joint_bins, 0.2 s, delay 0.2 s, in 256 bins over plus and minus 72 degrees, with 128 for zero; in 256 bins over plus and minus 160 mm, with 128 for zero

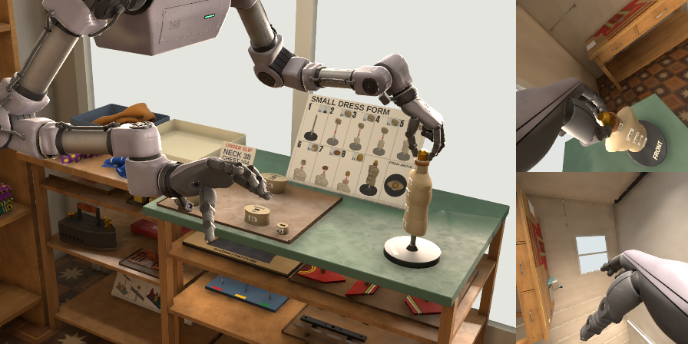R joints -40 14 138 97 17 -132, 381 -297 401, 80 -51 -32, 58 49 65, 96, tips 15 -12 123, 26 105 124, 5 106 125, -16 106 122, -40 102 103. L joints -7 37 107 24 -62 19, 459 452 288, 0 2 -100, -99 -11 0, 20, tips 14 -30 124, 22 -67 126, 5 -63 125, -12 -41 57, -27 -39 52. Torso joints 711. Base. Camera 937 -1163 896, -47 80 -38, 86 52 2

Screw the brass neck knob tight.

128 128 128 128 128 128 255 128 128 128 128 128 128 128 128 128 128 128 128 128 128 128 142 129 112 160 108 73 13 128 128 128 128 129 128 128 128 128 128 128 128 128 128 128 128 128 128 128
